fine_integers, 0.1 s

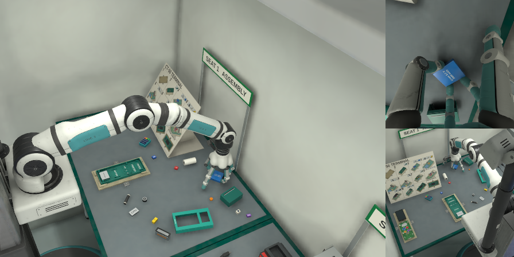R 766 -63 17, 0 0 -100, 61 -79 0, 48, tips 0 -31 146, 99 -32 141, 19 26 147, -18 27 146, -96 -31 142. Base. Camera 85 -924 1182, 40 66 -64, 88 -47 7
76625,-6278,1722,29691,10202,19,4799,0,-3147,14646,9900,-3197,14068,1864,2613,14664,-1837,2671,14615,-9587,-3092,14221,0,0,0

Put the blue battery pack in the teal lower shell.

76526,-6237,2700,29708,10353,85,3348,0,-2458,14376,10000,-3197,13968,1644,2026,14465,-1639,2169,14515,-9287,-2992,14321,-18,9,-1
